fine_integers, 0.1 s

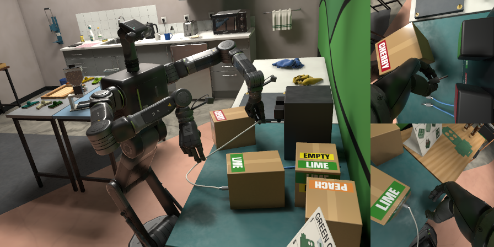R 486 -174 247, -2 35 -94, 56 -78 -30, 32, tips 15 23 124, 24 71 125, 7 70 125, -10 40 66, -21 39 59. L 496 307 175, 43 -18 -88, 74 -49 46, 12, tips 15 -33 124, 23 -60 125, 6 -60 125, -10 -43 56, -22 -42 51. Base. Camera 1151 -979 857, -61 68 -42, 78 62 -13
48619,-17361,24746,-26748,-8156,-1238,3222,1521,2326,12405,2352,7073,12549,652,7023,12536,-1017,4048,6605,-2135,3898,5943,49584,30704,17527,23913,13117,4246,1185,1468,-3349,12422,2342,-6043,12471,561,-6024,12462,-1036,-4304,5569,-2207,-4215,5099,0,0,0

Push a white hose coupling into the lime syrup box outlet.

48560,-17553,25509,-26746,-8153,-1194,3214,1517,2346,12403,2350,7071,12567,655,7016,12539,-1004,4069,6615,-2106,3890,5950,50129,33421,18600,23276,11538,4408,22,1776,-5552,11617,2212,-5031,12148,556,-4993,12010,-1057,-4335,5540,-2142,-4129,5066,17,8,4
